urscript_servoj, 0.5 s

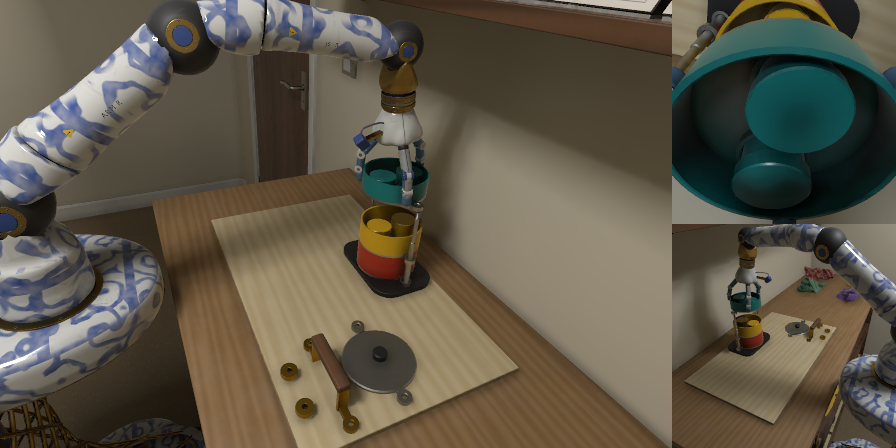R joints -2 46 -17 53 16 74 -86, 684 -46 231, 15 4 -99, 27 96 8, 124, tips 0 -71 147, 61 35 147, -60 35 147. Torso joints 580. Base. Camera 242 -639 589, 39 74 -54, 90 -44 5
servoj([-0.0408, 0.8027, -0.2967, 0.9300, 0.2860, 1.2990, -1.5080])
rq_move(32)
set_thumb([0.000, -0.071, 0.147])
set_index([0.061, 0.035, 0.147])
set_middle([-0.060, 0.035, 0.147])
set_torso([0.580])
set_base([0.000, 0.000, 0.0000])

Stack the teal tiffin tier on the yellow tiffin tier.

servoj([-0.0344, 0.8139, -0.2944, 0.9256, 0.2870, 1.2849, -1.5111])
rq_move(59)
set_thumb([0.000, -0.055, 0.149])
set_index([0.039, 0.022, 0.149])
set_middle([-0.039, 0.023, 0.149])
